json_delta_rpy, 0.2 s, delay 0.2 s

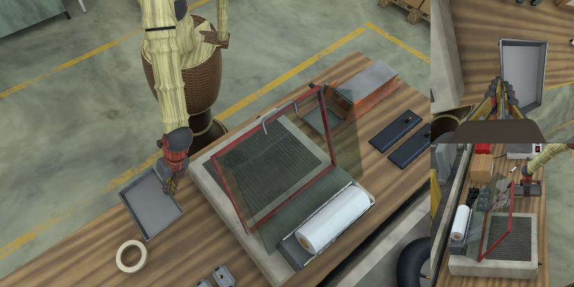R 667 95 176, 22 -23 -95, 67 -67 31, 4. Camera 985 345 1084, -50 -11 -86, -15 99 -4

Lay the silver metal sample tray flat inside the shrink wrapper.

{"arm": {"position": {"x": -6.3, "y": 3.6, "z": 20.5}, "rotation": {"roll": 0.8, "pitch": 1.0, "yaw": 5.4}, "grip": 0.00}}
